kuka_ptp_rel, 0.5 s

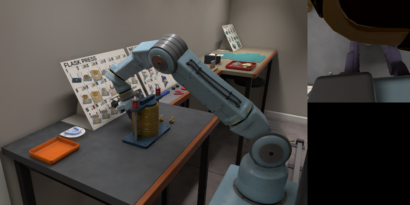R joints -18 47 -36 82 -16 100 120, 567 -42 41, -43 -8 -90, -17 98 0, 33. Torso joints 423. Camera 4 786 483, 47 -81 -35, -86 -51 0

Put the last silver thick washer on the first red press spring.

PTP_REL {A1 -0.07, A2 0.74, A3 0.04, A4 0.37, A5 0.91, A6 -1.07, A7 0.60}
